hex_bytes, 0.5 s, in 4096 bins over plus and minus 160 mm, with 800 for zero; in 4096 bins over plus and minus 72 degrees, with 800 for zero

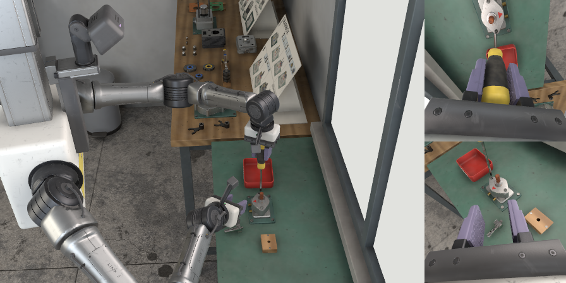R 26 1125 1119, 49 42 76, 84 0 -54, 36. L 112 1067 1280, 0 100 0, -91 0 42, 29. Base. Camera 1280, -2 62 78, 100 4 0

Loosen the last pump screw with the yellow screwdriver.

8008008008008008009CC80F7F07FA7FF800E90FF9800800800
